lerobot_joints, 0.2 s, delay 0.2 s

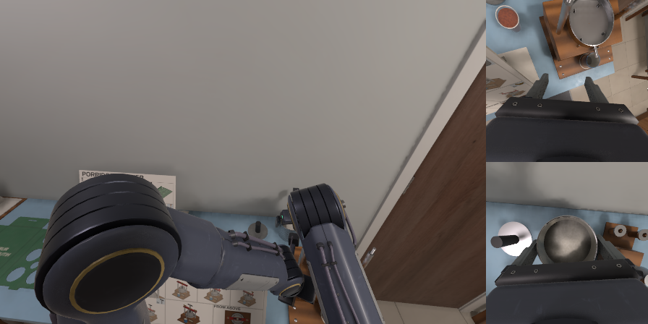R joints -28 69 -43 78 45 28 -37, 640 -142 63, 35 6 -93, 17 -99 0, 110. L joints -62 36 -12 120 -18 19 46, 319 -111 199, 24 -30 -92, -37 -91 20, 72. Torso joints 573. Base. Camera 60 8 802, 80 8 -59, 10 -100 0
{"right_j1.pos": -27.7, "right_j2.pos": 69.0, "right_j3.pos": -43.2, "right_j4.pos": 78.5, "right_j5.pos": 45.3, "right_j6.pos": 27.7, "right_j7.pos": -36.7, "right_grip.pos": 100, "left_j1.pos": -61.8, "left_j2.pos": 36.0, "left_j3.pos": -11.9, "left_j4.pos": 119.6, "left_j5.pos": -17.6, "left_j6.pos": 18.5, "left_j7.pos": 46.4, "left_grip.pos": 66, "t1.pos": 572.6, "forward.pos": 0.0, "left.pos": 0.0, "turn_left.pos": 0.0}

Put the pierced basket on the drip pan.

{"right_j1.pos": -27.8, "right_j2.pos": 69.0, "right_j3.pos": -43.2, "right_j4.pos": 78.5, "right_j5.pos": 45.3, "right_j6.pos": 27.7, "right_j7.pos": -36.7, "right_grip.pos": 81, "left_j1.pos": -61.8, "left_j2.pos": 36.0, "left_j3.pos": -11.9, "left_j4.pos": 119.6, "left_j5.pos": -17.6, "left_j6.pos": 18.5, "left_j7.pos": 46.4, "left_grip.pos": 66, "t1.pos": 572.6, "forward.pos": -0.1, "left.pos": -0.1, "turn_left.pos": 0.0}
